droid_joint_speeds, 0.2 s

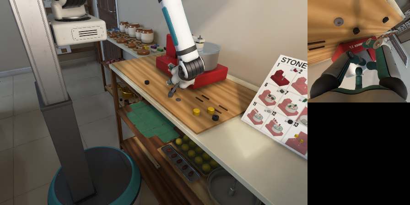R joints 60 62 94 47 69 -158, 424 -285 955, 38 71 -59, 28 52 81, 32, tips 0 18 123, 27 -9 147, 16 22 109, -16 22 108, -27 -8 147. Torso joints 854. Base. Camera -114 -933 1347, 45 72 -53, 85 -52 0

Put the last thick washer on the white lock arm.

[0.00, 0.00, -0.01, 0.00, 0.00, 0.00, 0.82, 0.000, -0.137, 0.098, 0.087, -0.029, 0.020, 0.035, 0.047, 0.105, -0.038, 0.050, 0.102, -0.092, -0.030, 0.023, 0.000, 0.000, 0.000, 0.00]
